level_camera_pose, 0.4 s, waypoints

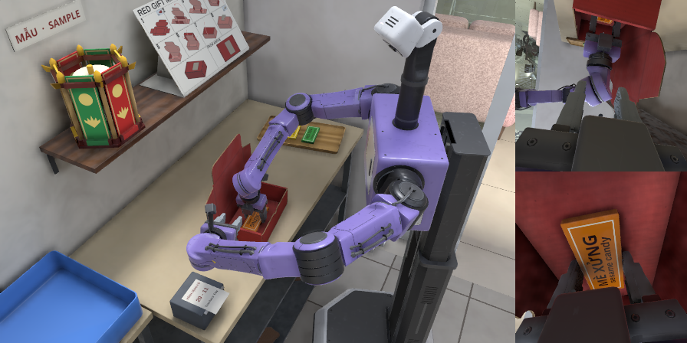R -46 1125 1137, 10 97 24, -93 0 38, 54. L -111 940 933, 26 37 89, -96 0 28, 41. Base. Camera 1947, -2 63 78, 100 3 0
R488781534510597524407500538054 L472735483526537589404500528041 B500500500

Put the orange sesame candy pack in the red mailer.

R489780534510597524407500538068
